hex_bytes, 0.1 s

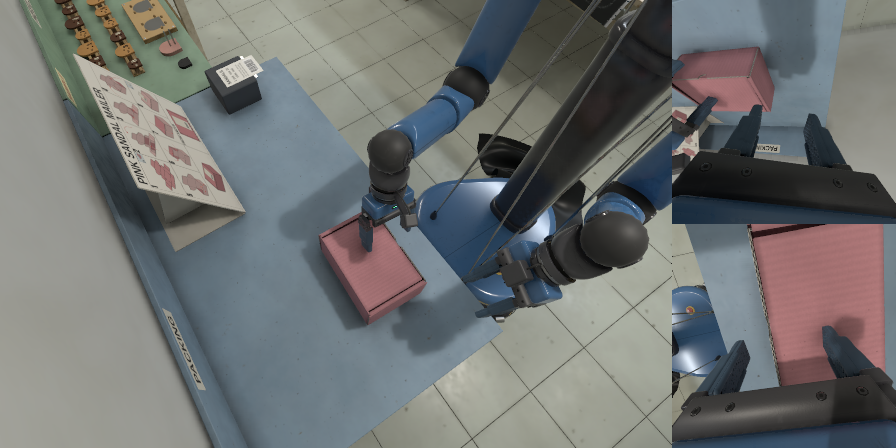R 88 762 340, 5 96 -28, -86 -10 -51, 92. L 232 665 178, -58 81 -12, 20 0 -98, 53. Base. Camera 1657, -3 90 43, 100 3 0

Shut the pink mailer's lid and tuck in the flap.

7E67FE74580980A7F40778008008008008008006E9800800800
